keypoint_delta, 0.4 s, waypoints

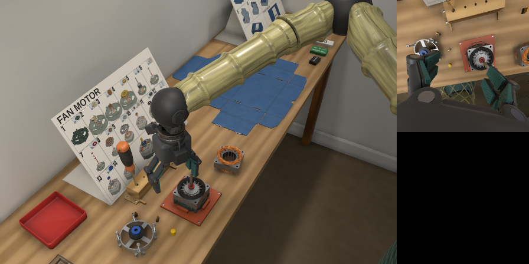R -60 768 666, -1 100 0, 86 1 51, 97. Camera 921, 0 68 74, 100 0 0

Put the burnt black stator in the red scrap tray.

R541544540540500459464500537
